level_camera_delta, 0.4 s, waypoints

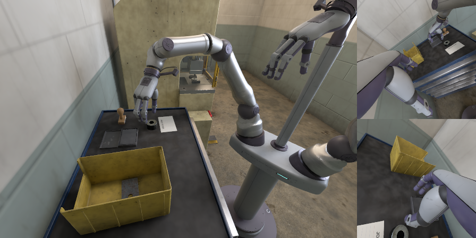R -107 361 545, -2 100 -7, -36 -8 -93, 69, tips 17 9 137, 26 95 138, 5 95 138, -11 31 89. L 318 135 456, 0 100 0, 96 0 28, 106, tips 17 12 136, 28 -115 137, 6 -116 138, -18 -116 134. Camera 1437, 2 57 82, 100 -4 0

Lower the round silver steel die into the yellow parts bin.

R500534568499478501501t500500500i500501500m500500500r500500500 L500500500500500500500
